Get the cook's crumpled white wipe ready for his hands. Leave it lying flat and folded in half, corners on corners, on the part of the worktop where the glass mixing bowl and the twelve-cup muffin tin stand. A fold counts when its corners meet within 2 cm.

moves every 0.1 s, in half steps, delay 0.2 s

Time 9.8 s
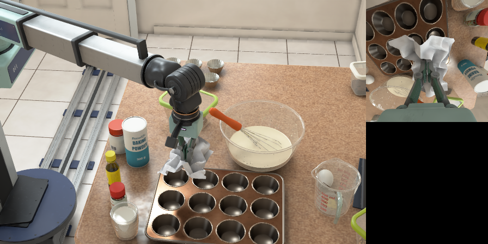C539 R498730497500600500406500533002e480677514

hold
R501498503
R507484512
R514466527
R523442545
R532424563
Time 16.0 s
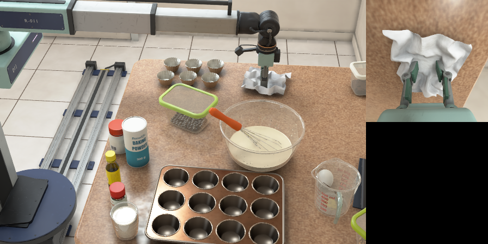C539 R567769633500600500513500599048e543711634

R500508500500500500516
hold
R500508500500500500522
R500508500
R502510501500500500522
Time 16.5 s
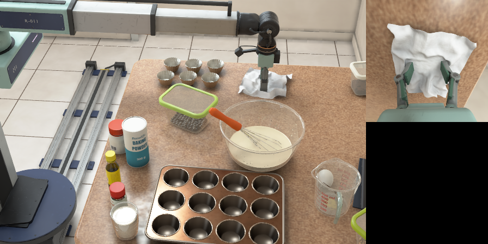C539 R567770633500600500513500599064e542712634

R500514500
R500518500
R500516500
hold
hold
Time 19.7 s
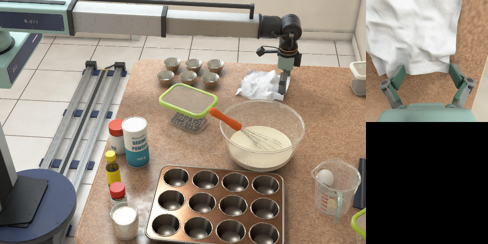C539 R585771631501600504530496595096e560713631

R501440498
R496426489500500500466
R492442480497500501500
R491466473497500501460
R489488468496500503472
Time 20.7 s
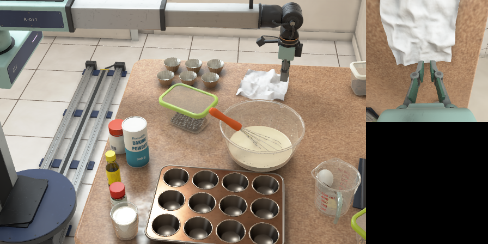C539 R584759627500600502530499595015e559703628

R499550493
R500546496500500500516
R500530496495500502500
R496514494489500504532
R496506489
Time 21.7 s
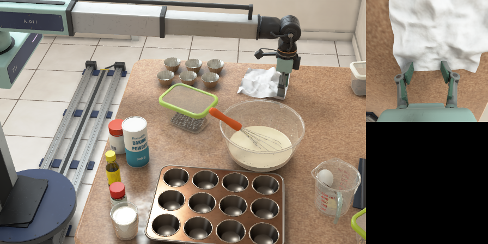C539 R582769621499600496530505595063e558711626

R491512473
R490514471
R494496477
R495468488500500500490
R492438503500500500490
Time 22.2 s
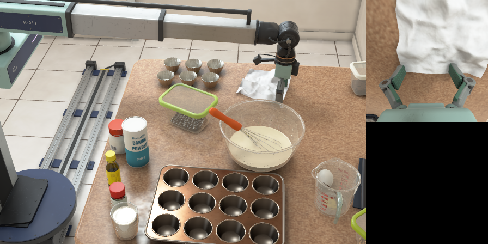C539 R580772616499600496530504595096e556714621

R479424514503500499467
R456440534
R431468553503500499460
R416490566504500500500
R411500567505500498463
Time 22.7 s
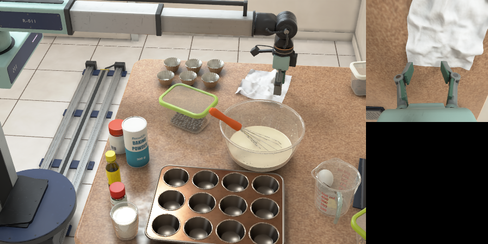C539 R578762616499600497530504595064e552704621

R419504560
R431510553503500499500
R453526537
R474542521
R489550508
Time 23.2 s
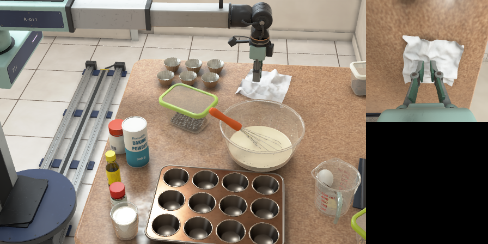C539 R561760629500600499530501595014e534703632

R496546503500500500516
R499530497495500502500
R498514495489500504532
R497506487
R495506482496500503516
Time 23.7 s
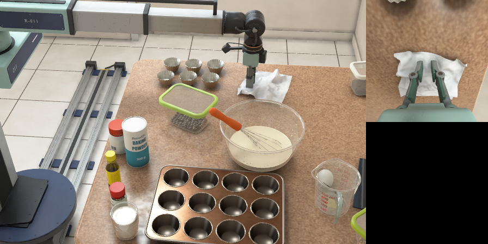C539 R556768632500600499530500595019e531711635

R492508476500500500500
R492508476500500500522
R492508476500500500500
R495510475500500500522
R492512471
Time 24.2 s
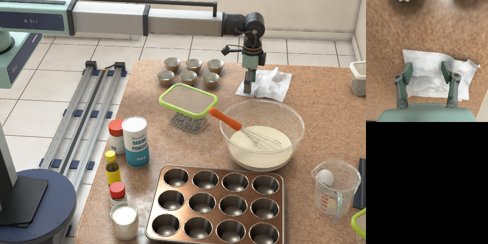C539 R554769629499600496530504595074e530712633

R490516471
R493514479
hold
hold
hold
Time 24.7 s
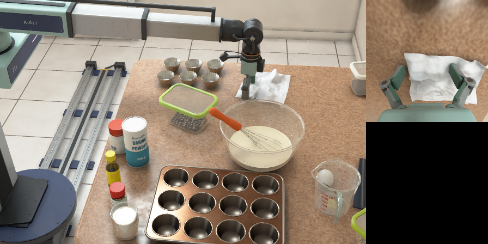C539 R553772623499600496530504595096e529714628

R501488498
R501466498497500501493
R502440505
R503424513500500500466
R505440521503500499500
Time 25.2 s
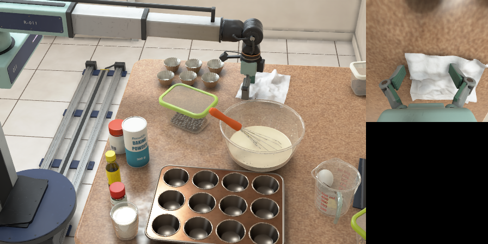C539 R553770623499600497530504595096e529712627

R509466527504500500460
R510488534504500500473
R512500535503500499468
R511504532504500497500
R508510524
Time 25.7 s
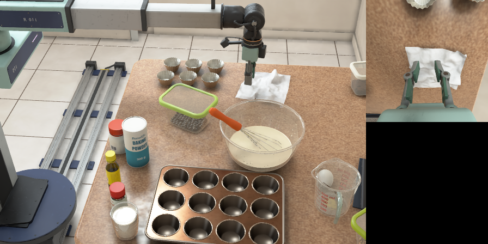C539 R554759627499600498530502595035e530703631

R506526519503500499500
R505542513
R502550510
R502546505503500499516
R502530505508500497500
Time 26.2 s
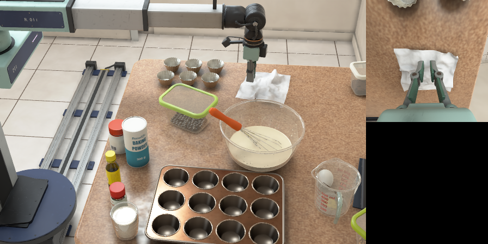C539 R556763632500600500530500595014e531706634

R502514505511500496530
R504506511
R505508516503500499521
R509508522
R509508522500500500522
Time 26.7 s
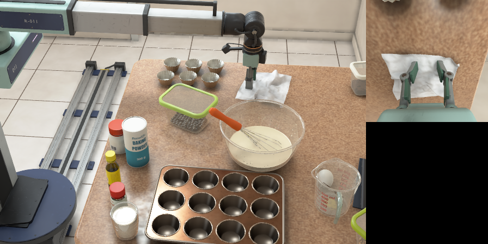C539 R556769634501600504530496595047e531711634

R508508524
R508510524500500500522
R508512529
R508514529
R507494521
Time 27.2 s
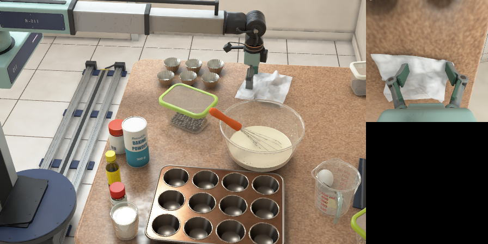C539 R558770639501600504530495595090e532712638

R505466507
R518434487499500502500
R530410466497500501500
R542400452495500502500
R546400447
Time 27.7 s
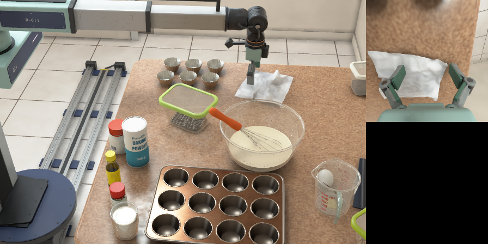C539 R559768642501600504530496595096e534709641

R539416452495500502500
R531436464
R517464479
R509482491
hold
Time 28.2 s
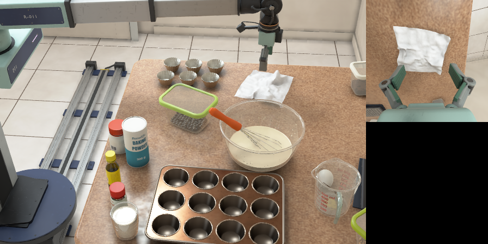C539 R568747632500600500530499595096e543692634

hold
hold
R498510499500502500490
R496520500500506500468
R492534498500510500500
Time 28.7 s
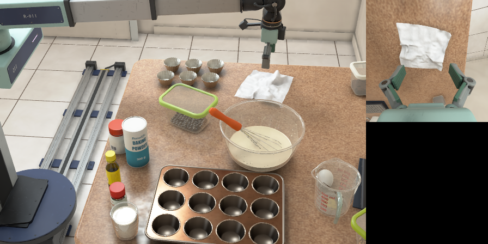C539 R569745631500600500530500595096e544690633

R490544497500512500460
R489552495500514500476
R489556495500516500469
R489554495500516500500
R491550496500514500492
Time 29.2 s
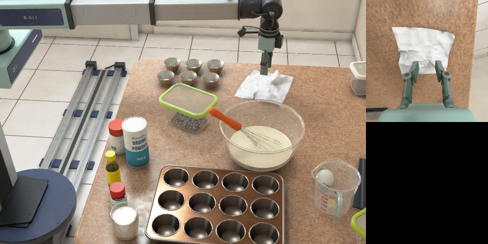C539 R568752631500600500537500593039e543696632

R495548497500510500500
R496550498500506500500
R498548499
R498540504500500500500
R502526519500494500500
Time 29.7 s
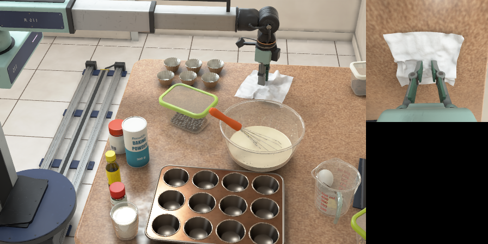C539 R566765630500600500545500589020e541706632

R505514538500486500500
R510506556500480500500
R514506567500478500500
R514506572500476500500
R513506573500474500500
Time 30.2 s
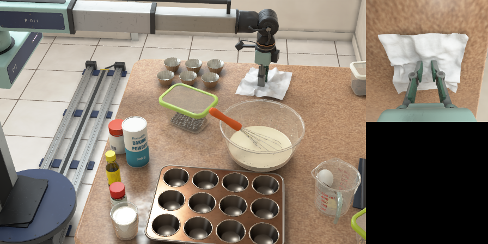C539 R567768636500600500538500592020e542711636

R512506575500474500500
R512506575502474501500
R513506569502476501500
R512506562503480499524
R509504545512486499500
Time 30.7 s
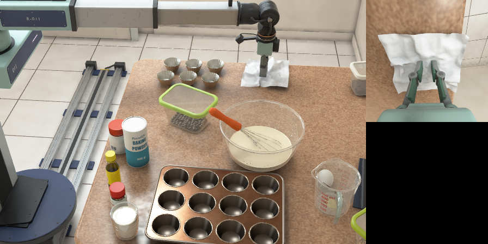C539 R570768651500600500521500598020e544711650

R505502531521494497540
R504502524529498496540
R503502526529500496540
R504502533517500497526
R506510537500500500520
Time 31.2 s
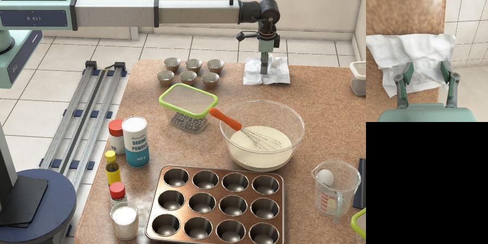C539 R571768659502599512513488598068e545711653

R505518534481500502500
R505524529469500505500
R503526521460500505500
R501526512457500506500
R500524509454500506500
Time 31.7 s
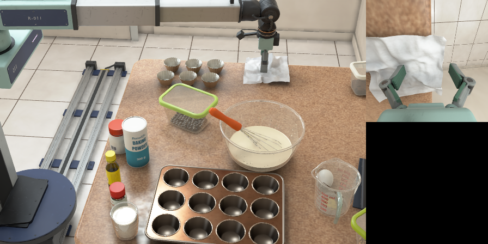C539 R572772666501600505513495599096e546713660

R501524507454500506496
R503522508452500507500
R501520507452500507492
R501518507452500507500
R501522507454500506493
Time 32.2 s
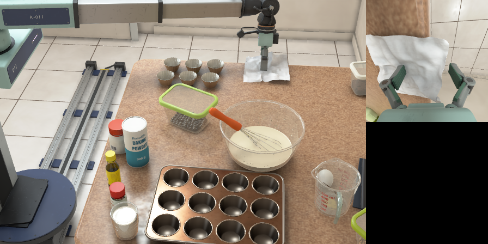C539 R572776668497596474513527596095e549719680

R503520504454500506500
R502522505454500506491
R503518504454500506500
R502520505456498507489
R501516503456500507500
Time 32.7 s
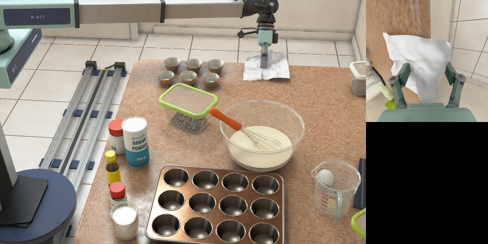C539 R572777669492578437511563577076e553729697

R502516505459500506486
R503510508471500504500
R503508513487500503484
R503504513499500502500
R504504515506500501484
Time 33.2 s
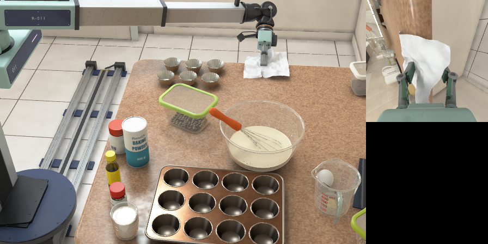C539 R572777669489554416508584553055e555742710

R504502515506500501500
R503504517506500501484
R502502514
R502506514506500501490
R504504511504500500490
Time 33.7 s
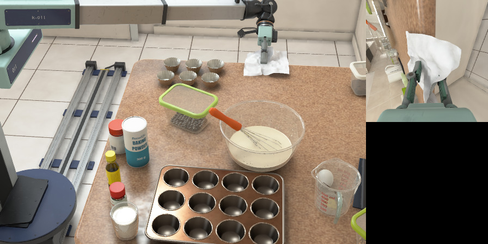C539 R573773672489553416508585552023e555740713

R504504511504500500491
R503500508504500500493
R502492501
R498482499503500499495
R500484500
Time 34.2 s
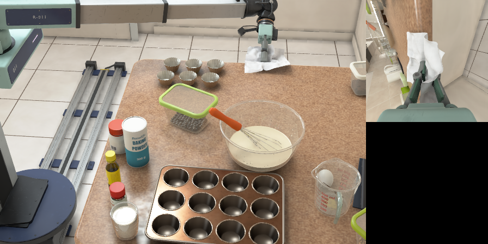C539 R573773674489554416507584553005e556739715

hold
R500494500
hold
hold
hold
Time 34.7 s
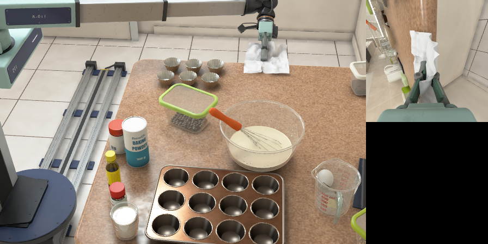C539 R573770674489555417508584554002e556735715

R500496500507500499500
R500494500516500499500
R500488496526500497500
R498484495536500495500
R497482492543500494500
R498480490546500494500
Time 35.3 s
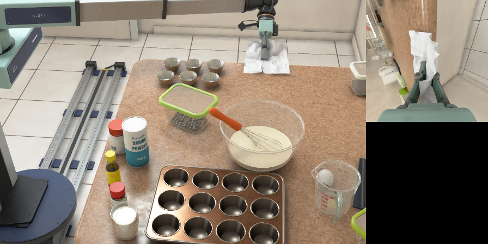C539 R573769674490563423508578562002e555731712

R498484490546500494500
R500488491546500494500
R499492488546500494500
R499494488546500494500
R499494488546500494500
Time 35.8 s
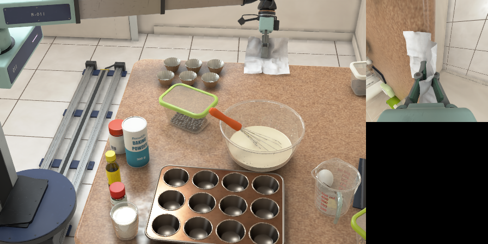C539 R573765672493583445511556582002e553716698

R499494488546500494500
R497496487547500494500
R498498486547500494500
R498498486546500494500
R498498486546500494500
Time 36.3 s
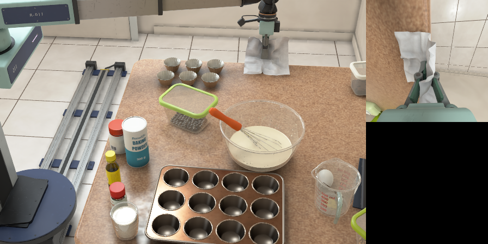C539 R572764670497597476513524596002e550708680

R498498486546500494500
R498498486546500494500
R499498484546500494500
R498500486546500494500
R497502483546500494500
